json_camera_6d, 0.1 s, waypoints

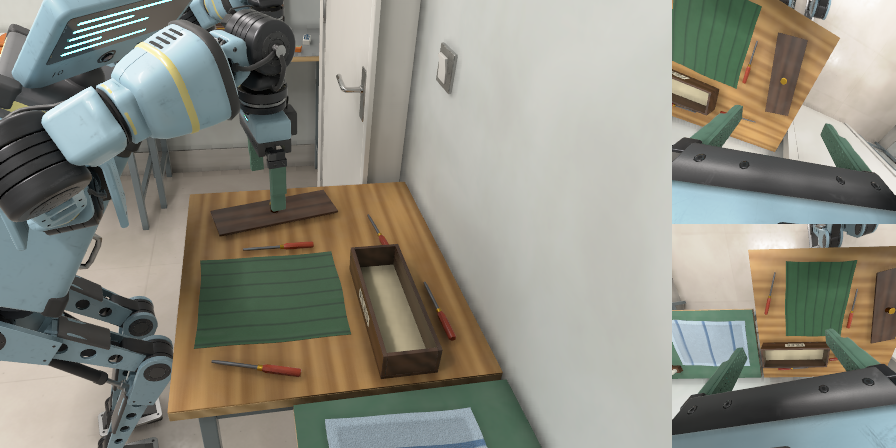R -104 -65 804, -3 81 59, -37 -55 75, 110. L -144 -314 1161, -3 81 58, -37 -55 75, 110. Base. Camera 787, 3 -81 -59
{"right": {"position": [-0.104, -0.065, 0.804], "rotation": [-0.930, 0.191, -0.313, -0.365, -0.554, 0.748], "gripper": 0.110}, "left": {"position": [-0.144, -0.314, 1.161], "rotation": [-0.930, 0.190, -0.314, -0.365, -0.554, 0.748], "gripper": 0.110}, "base": [0.000, 0.000, 0.000]}

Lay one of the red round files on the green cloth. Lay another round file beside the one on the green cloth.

{"right": {"position": [-0.104, -0.064, 0.804], "rotation": [-0.931, 0.189, -0.313, -0.364, -0.555, 0.748], "gripper": 0.110}, "left": {"position": [-0.144, -0.314, 1.161], "rotation": [-0.930, 0.189, -0.314, -0.365, -0.555, 0.748], "gripper": 0.110}, "base": [0.029, -0.048, -0.100]}
